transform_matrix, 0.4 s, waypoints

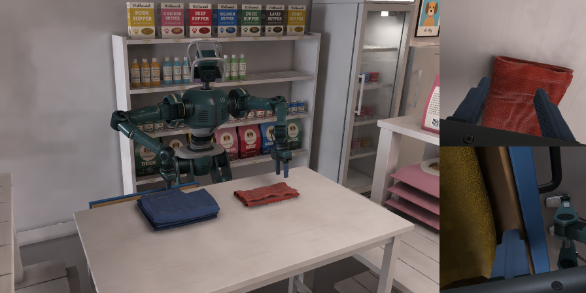R 340 -353 855, -3 1 -100, -100 0 3, 0. L 631 130 979, 14 1 -99, 99 -1 14, 56. Base. Camera 2065 -941 1723, -84 43 -33, 45 89 1
right matrix: 0.002 -1.000 -0.027 0.340 -1.000 -0.002 0.011 -0.353 -0.011 0.027 -1.000 0.855; gripper: 0.000
left matrix: 0.009 0.990 0.142 0.631 1.000 -0.011 0.011 0.130 0.012 0.142 -0.990 0.979; gripper: 0.056
base: 0.000 0.000 0.000

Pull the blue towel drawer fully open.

right matrix: 0.002 -0.998 -0.055 0.294 -1.000 -0.002 0.011 -0.353 -0.011 0.055 -0.998 0.857
left matrix: 0.009 0.989 0.144 0.629 1.000 -0.011 0.011 0.130 0.012 0.144 -0.989 0.980
